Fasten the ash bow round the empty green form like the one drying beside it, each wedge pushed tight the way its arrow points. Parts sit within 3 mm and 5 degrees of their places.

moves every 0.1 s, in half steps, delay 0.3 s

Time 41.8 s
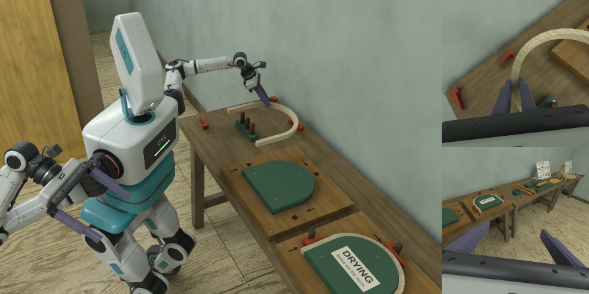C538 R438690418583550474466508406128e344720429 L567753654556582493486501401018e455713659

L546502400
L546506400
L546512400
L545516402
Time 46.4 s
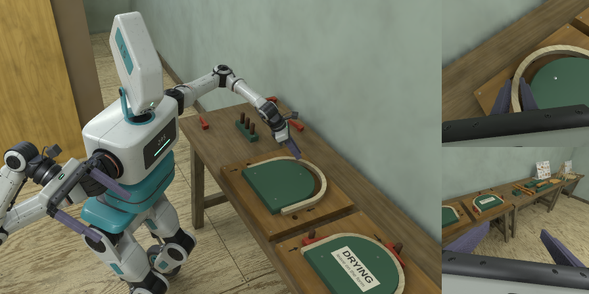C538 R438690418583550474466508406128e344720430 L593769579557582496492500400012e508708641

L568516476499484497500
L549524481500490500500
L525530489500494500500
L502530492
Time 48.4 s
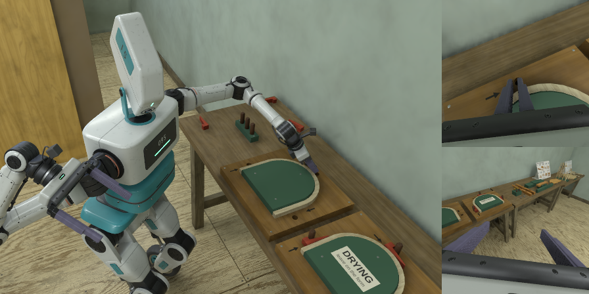C538 R439690418583550474466508406128e344720430 L608776564558581508514499401012e525710620

L506462515
L495452522500496500500
L475450532500492500500
L459450546502490501528
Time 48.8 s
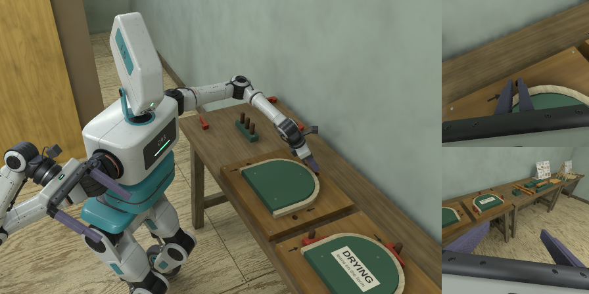C538 R438690418583550474466508406128e344720430 L609773565557582507513500401012e525709620

L441458561501490503500
L432466570499488502500
L425478573500486500500
L423484574500486500500
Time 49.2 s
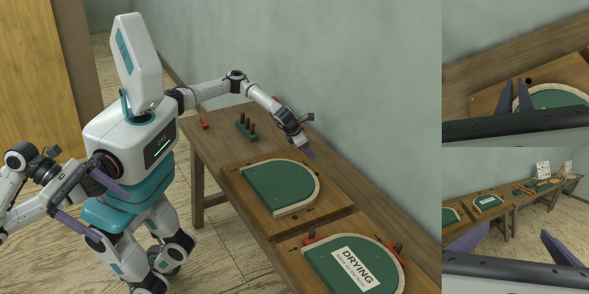C538 R438690418583550474466508406128e344720430 L602762574556582511519500402012e521706626

L423486576501486503500
L423490576501486503500
L422494575499486502500
L421498577501488503500
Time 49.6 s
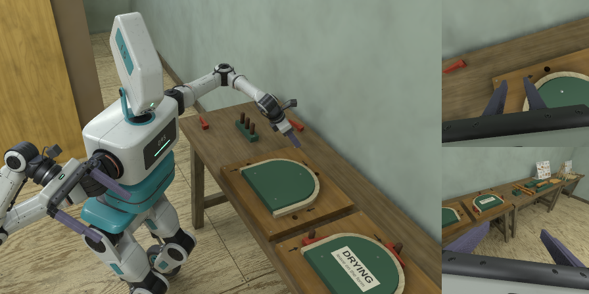C538 R438690418583550474466508406128e344720430 L588757588556582515527499404040e509706640

L422500578501488503500
Re500500500 L423500576501486503500e406516537
L424504575499486502500e405520527
L428506572499488502500e398518523
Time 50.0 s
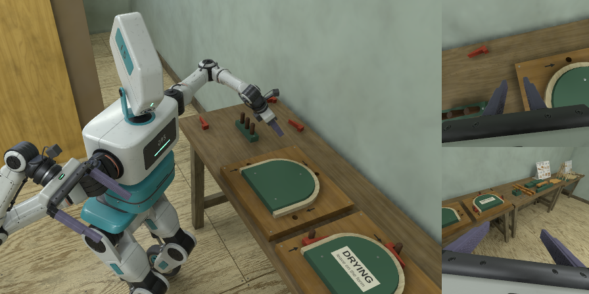C538 R438690418583550474466508406128e344720430 L569756607553582521537500407040e491707652

L434510569501488503500e408514513
L444512560502490501500e417514505
L458514547500492500500
L469516535500492500500
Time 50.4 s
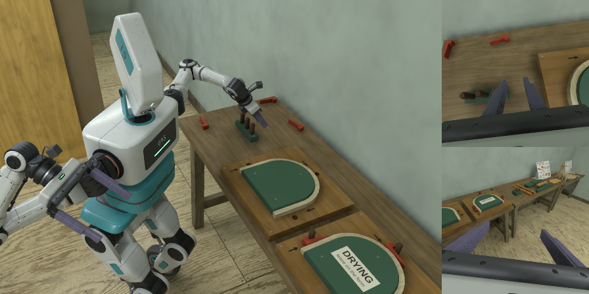C538 R438690418583550474466508406128e344720429 L553756623550583525546499411040e469710659

L480514523
L489510517
L495506509499498502500
hold
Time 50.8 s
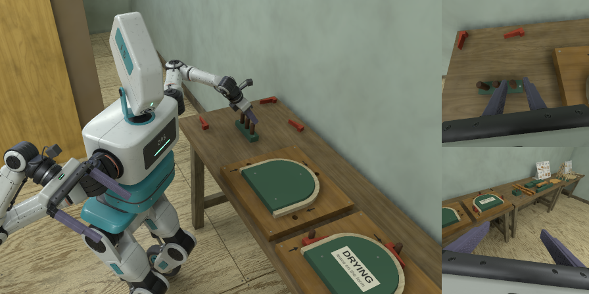C538 R438690418583550474466508406128e344720430 L544759632549583529551500414040e453713659

hold
hold
L503508502
L505518503
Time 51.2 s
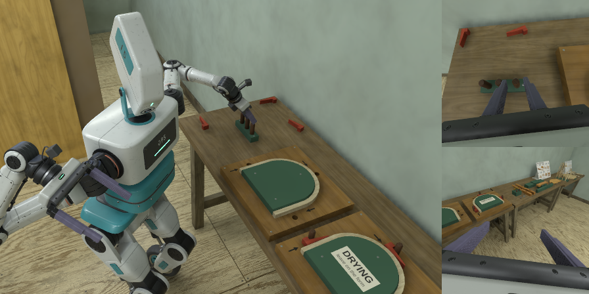C538 R438690418583550474466508406128e344720430 L543760634548583529552500415040e451713659

L509528505
L510534506
L510532506
L509528505
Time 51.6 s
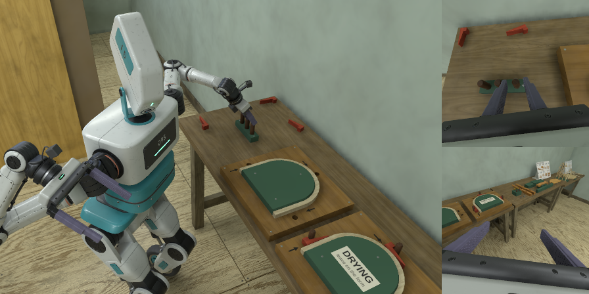C538 R438690418583550474466508406128e344720430 L544763634548583529552500415040e451712659

L505522503
L503516502500500500460e503508499
L502508501e503506499
L502504501
